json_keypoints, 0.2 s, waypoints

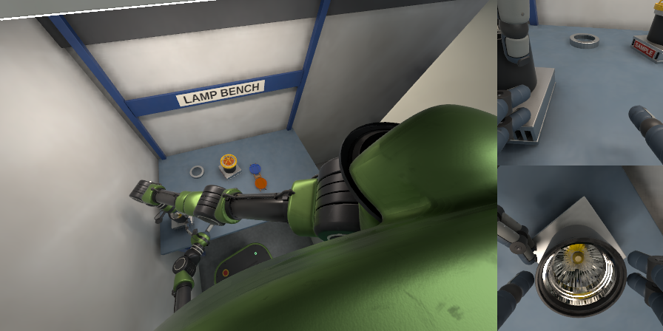R 482 166 111, 7 6 -100, 73 68 9, 89, tips 0 -53 145, 12 53 147, -12 53 147. L 411 83 54, 92 -23 -32, -25 -97 -3, 94, tips 0 56 146, 12 -55 147, -12 -55 146. Base. Camera 90 -32 953, 46 -26 -85, -49 -87 0
{"right": {"points": [474.1, 158.9, 230.7, 442.5, 128.5, 106.5, 521.6, 202.9, 115.9], "thumb": [0.0, -53.4, 145.2], "index": [11.5, 52.8, 146.5], "middle": [-11.5, 52.7, 146.7]}, "left": {"points": [300.7, 110.1, 93.2, 396.6, 27.8, 52.5, 425.1, 137.9, 56.1], "thumb": [0.0, 56.1, 145.5], "index": [11.5, -54.7, 146.8], "middle": [-11.5, -54.9, 145.9]}, "base": [0.0, 0.0, 0.000]}

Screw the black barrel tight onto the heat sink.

{"right": {"points": [474.4, 158.7, 230.1, 443.0, 128.1, 105.8, 521.9, 203.1, 115.4], "thumb": [0.0, -53.6, 145.1], "index": [11.5, 52.7, 146.5], "middle": [-11.5, 53.0, 146.6]}, "left": {"points": [300.0, 110.8, 88.6, 395.3, 28.6, 48.0, 423.1, 136.0, 47.8], "thumb": [0.0, 56.2, 145.5], "index": [11.5, -54.7, 146.7], "middle": [-11.5, -49.1, 147.6]}, "base": [-0.1, 0.0, 0.000]}
